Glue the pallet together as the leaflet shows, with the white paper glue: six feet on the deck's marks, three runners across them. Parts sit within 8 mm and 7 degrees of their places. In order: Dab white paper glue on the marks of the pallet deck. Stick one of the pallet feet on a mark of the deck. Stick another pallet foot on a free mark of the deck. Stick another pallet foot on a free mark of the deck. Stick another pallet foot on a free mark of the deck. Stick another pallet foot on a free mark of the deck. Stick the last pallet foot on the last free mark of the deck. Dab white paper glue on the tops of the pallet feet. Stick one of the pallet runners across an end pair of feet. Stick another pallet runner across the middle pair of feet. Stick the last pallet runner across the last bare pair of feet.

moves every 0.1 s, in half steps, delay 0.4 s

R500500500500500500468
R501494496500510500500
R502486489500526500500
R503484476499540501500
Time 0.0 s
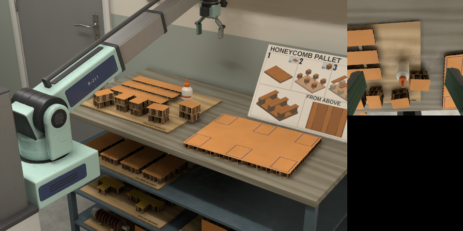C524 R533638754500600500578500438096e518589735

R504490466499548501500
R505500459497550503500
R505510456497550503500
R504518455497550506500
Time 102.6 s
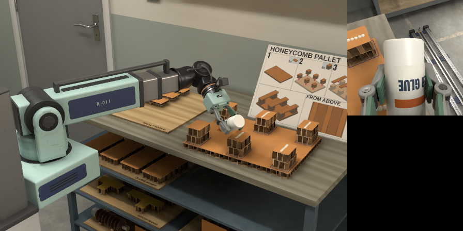C524 R540676619544554429415500448042e492645647

R506508538
R523502543
R529500546
R529500546
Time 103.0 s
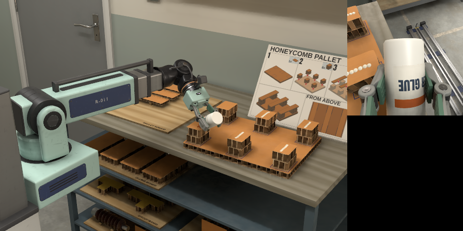C524 R526678628544554428415500448042e482647653

R529500543
R521500530
R512500516
hold
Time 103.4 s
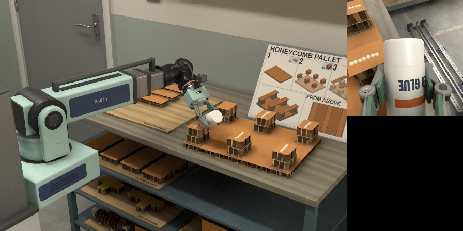C524 R529679635544555428415500448042e486647660

hold
hold
R511492515
R523484534
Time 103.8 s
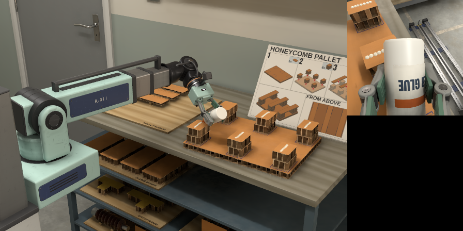C524 R533679639544555429415500448042e489647663

R542480563
R556482584
R565488598
R568496603
R568504603
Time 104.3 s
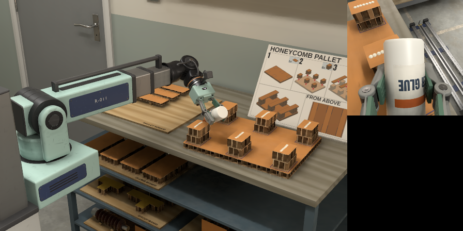C524 R535677642544555429415500448042e492646668

R566512599
R553518581
R538518559
R529514546
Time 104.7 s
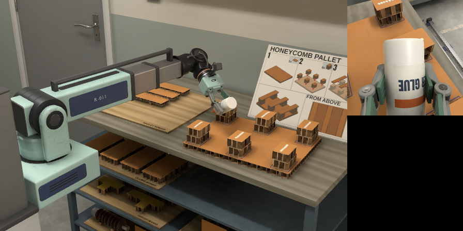C524 R545676658544554428415500448042e503645683

R527506541
R529502543
R530500544
R530500544
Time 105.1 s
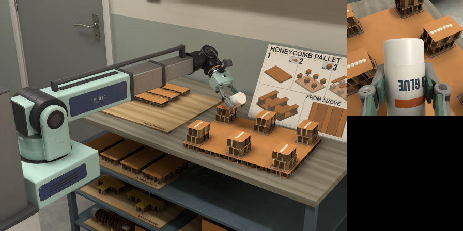C524 R553678669543554428415500448042e510647693

R529496543500500500500
R520478532507502504500
R508454521516502509500
R492438514526504516500
